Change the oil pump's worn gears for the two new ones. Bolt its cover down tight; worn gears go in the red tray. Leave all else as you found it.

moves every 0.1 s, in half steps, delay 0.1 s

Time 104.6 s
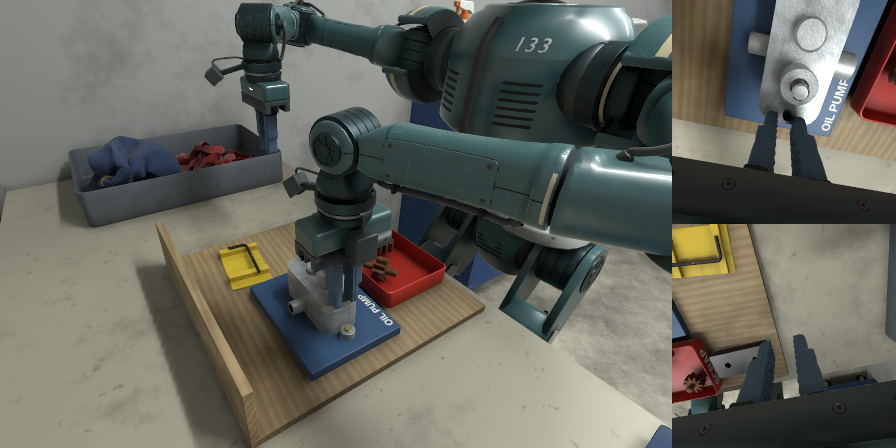C531 R465561432499600500444500583020e475512506 L502585350500600500583500556014e564527308

L487500532
L483500527
L488500509
L499500493
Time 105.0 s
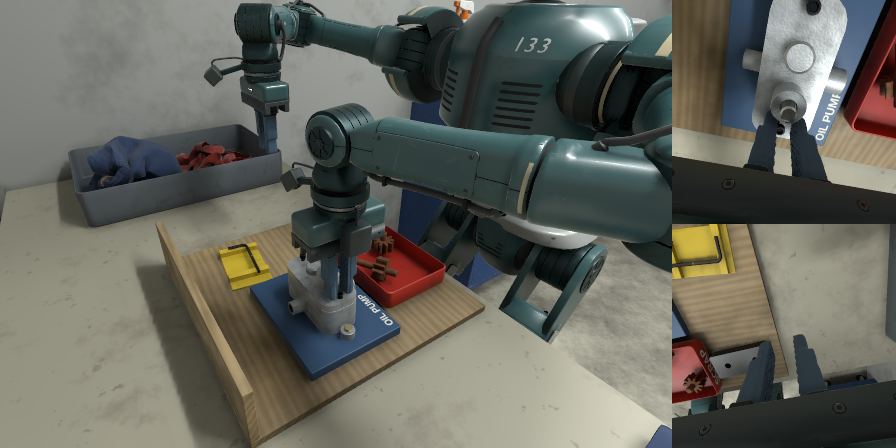C531 R465561432499600500444500583020e475512506 L500585354500600500583500556014e561526309

L506500485
L506500489
hold
hold
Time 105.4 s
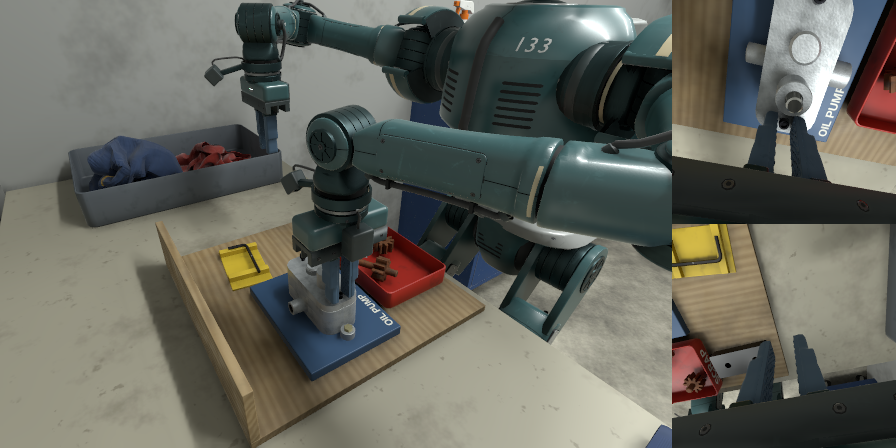C531 R465561432499600500444500583020e475512506 L500585352500600500583500556014e562526309

L496460507
L489428517
L469442545
L451480574
